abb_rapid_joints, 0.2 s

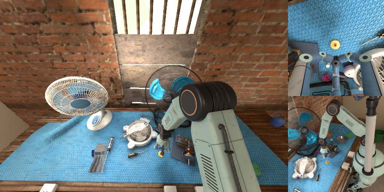R joints -11 37 120 -5 18 -31, 396 83 832, 0 -1 -100, 68 73 -1, 14, tips 0 -15 132, 13 7 132, -13 7 132. Torso joints 302. Base. Camera 57 211 1569, 80 1 -60, 1 -100 0
MoveAbsJ [-11.5,36.7,119.9,-5.2,18.0,-30.8], vmax, fine, tool0;
g_MoveTo 13.7;
Set_thumb [0.0,-15.5,131.9];
Set_index [13.0,7.0,131.8];
Set_middle [-12.6,6.9,131.6];
Set_torso [302.5];
Set_base [0.0,0.0,0.0];

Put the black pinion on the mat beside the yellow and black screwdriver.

MoveAbsJ [-17.2,40.4,119.7,-7.0,14.6,-23.3], vmax, fine, tool0;
g_MoveTo 0.0;
Set_thumb [0.0,-11.5,129.9];
Set_index [7.0,4.0,128.0];
Set_middle [-6.8,3.8,128.1];
